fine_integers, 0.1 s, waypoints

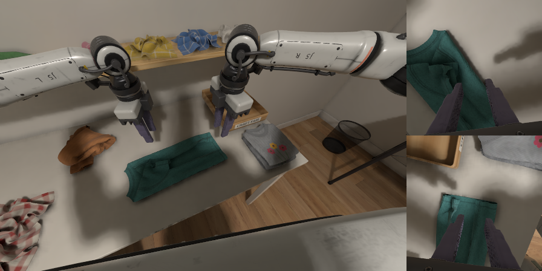R 453 -123 929, 6 5 -100, -95 -32 -7, 38. L 483 127 912, 3 -1 -100, 99 -12 3, 41. Base. Head -9 51. Camera 145 -12 1284, 62 -10 -78, -15 -99 0
45320,-12271,92869,-24925,17890,-304,3768,48255,12748,91168,23321,20605,278,4083,0,0,0,-1537,8873

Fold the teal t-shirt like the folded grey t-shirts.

41555,-5144,91819,-22304,19853,-601,3768,45454,14661,90407,20395,23179,687,3783,-6,5,1,-1538,8874
